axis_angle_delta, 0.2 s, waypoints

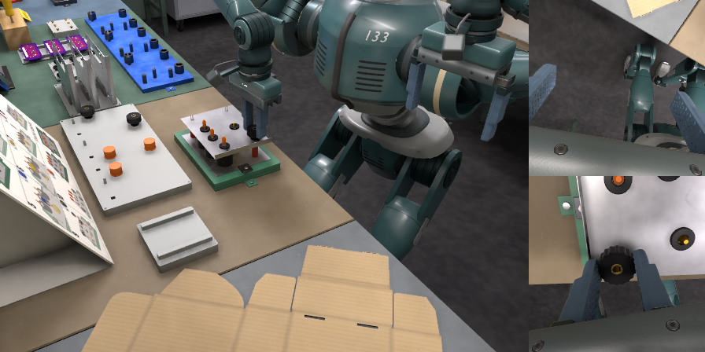R 317 -79 93, 0 0 -100, -7 -100 0, 32. L 308 319 283, 0 0 -100, 0 -100 0, 110. Base. Camera 957 595 657, -57 -57 -60, -71 70 0

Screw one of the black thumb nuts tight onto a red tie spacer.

right position: 0.0 0.1 0.1; rotation: 0.00 0.00 -1.00 29.0; gripper: 2.1
left position: 0.0 0.0 0.0
base: 0.0 0.0 0.0
